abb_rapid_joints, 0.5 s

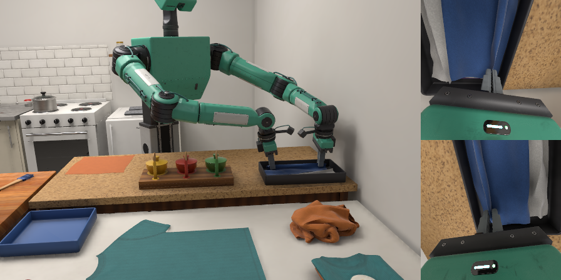R joints 67 6 -86 67 -101 70 5, 624 100 36, -5 27 -96, 80 -56 -20, 8. L joints 66 20 -72 47 64 -93 80, 733 263 37, -16 13 -98, -80 56 21, 2. Torso joints 753. Base. Camera 1605 -915 503, -78 57 -25, 59 80 -3
T_ROB_R: MoveAbsJ [67.0,5.7,-86.5,66.5,-101.4,69.6,5.2], vmax, fine, tool0;
T_ROB_R: g_MoveTo 7.9;
T_ROB_L: MoveAbsJ [66.3,20.5,-71.9,47.2,64.5,-93.0,79.9], vmax, fine, tool0;
T_ROB_L: g_MoveTo 1.9;
Set_torso [753.1];
Set_base [0.0,0.0,0.0];

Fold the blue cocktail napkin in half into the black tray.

T_ROB_R: MoveAbsJ [67.0,5.5,-86.9,66.4,-102.2,69.3,5.4], vmax, fine, tool0;
T_ROB_R: g_MoveTo 5.7;
T_ROB_L: MoveAbsJ [66.0,20.6,-71.4,47.3,64.5,-91.8,79.7], vmax, fine, tool0;
T_ROB_L: g_MoveTo 2.2;
